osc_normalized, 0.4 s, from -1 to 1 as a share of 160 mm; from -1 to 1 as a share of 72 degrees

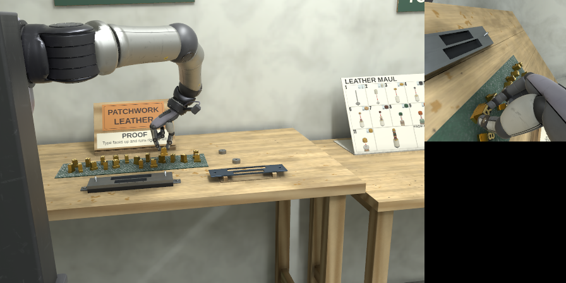R 489 -321 67, 0 0 -100, -10 99 0, 5, tips 13 26 104, 13 49 106, 5 38 53, -9 36 47. Base. Camera -750 -312 435, 95 -12 -28, -14 -99 -3

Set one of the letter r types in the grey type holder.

[-0.309, 0.300, -0.001, -0.003, 0.004, 0.427, 1.00, 0.000, 0.000, 0.000, 0.000, 0.000, 0.000, 0.000, 0.000, 0.000, 0.000, 0.000, 0.000, 0.000, 0.000, 0.000]
